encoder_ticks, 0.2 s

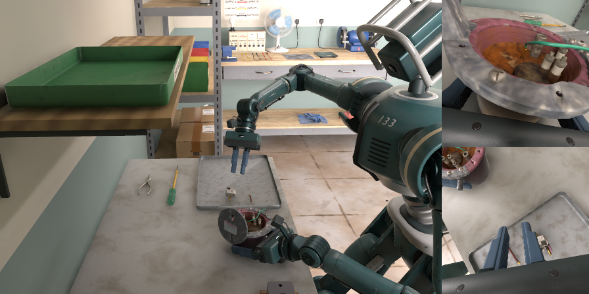R joints 102 65 -109 112 -73 50 -26, 457 -196 129, 20 51 -84, 91 -41 -3, 20. L joints 1 26 -33 116 -151 28 -5, 449 35 24, 70 -65 -29, -68 -74 2, 99. Torso joints 353. Base. Camera 568 956 703, -5 -92 -39, -100 5 -1
3205,2788,811,3325,1219,2622,1755,20,2055,2344,1677,3370,326,2369,1989,99,353,0,0,2048

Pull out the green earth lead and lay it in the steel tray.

3303,2639,779,3347,1167,2710,2023,20,2056,2345,1678,3374,325,2372,1990,89,351,0,0,2048
